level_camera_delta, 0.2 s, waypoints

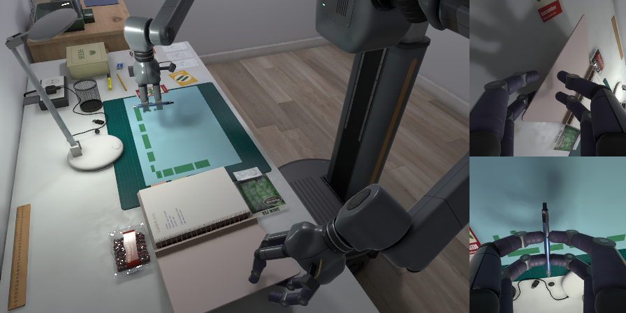R -282 656 1047, 0 100 0, 21 0 -98, 4, tips 22 -13 155, 22 10 155, -22 11 155, -22 -12 155. L 69 647 387, -57 82 7, -72 -54 44, 32, tips 22 26 176, 22 -25 176, -22 -26 176, -22 25 176. Camera 727, 0 64 77, 100 0 0

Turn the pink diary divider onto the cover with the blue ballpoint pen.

R500500500500500500496t500503498i500496498m500494497r500508494 L505525490502498501499t500500500i500501500m500501500r500499501
